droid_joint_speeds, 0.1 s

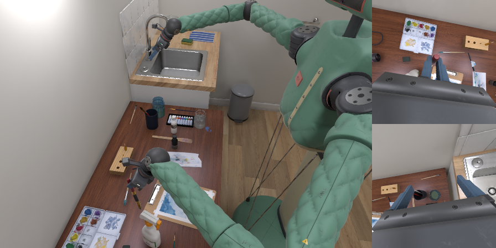R joints 79 79 -83 106 -117 55 41, 809 -580 436, 61 -5 -79, -8 -100 0, 109. L joints 61 53 -75 109 -134 63 48, 827 247 284, 55 -12 -83, -22 -98 -1, 12. Torso joints 862. Base. Camera 635 842 1130, -2 -75 -66, -100 1 2

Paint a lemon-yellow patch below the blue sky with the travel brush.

[0.00, 0.00, 0.00, 0.00, 0.00, 0.00, 0.00, 0.01, -0.03, 0.17, -0.13, 0.48, -0.07, 0.02, 0.10, 1.00, -0.001, 0.000, 0.000, 0.00]
